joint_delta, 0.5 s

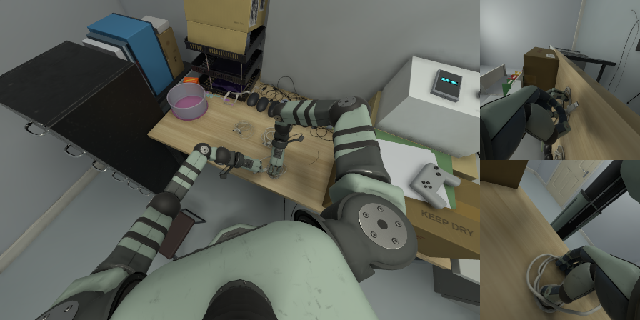R joints 87 42 57 77 73 -39 158, 366 -296 764, -6 -6 -100, -81 59 1, 43, tips 13 11 105, 17 67 106, 4 67 105, -10 68 102. L joints 43 -7 129 58 66 6 159, 389 -207 781, 21 -52 -83, 70 67 -24, 0, tips 13 -32 91, 16 -42 92, 5 -38 53, -8 -36 47. Torso joints 729. Camera 117 -24 1443, 45 -16 -88, -33 -94 0

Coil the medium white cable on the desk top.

R503490488497505499478501t500500500i500500500m500500500 L398530547588439509542500t504484490i503513490r500501501
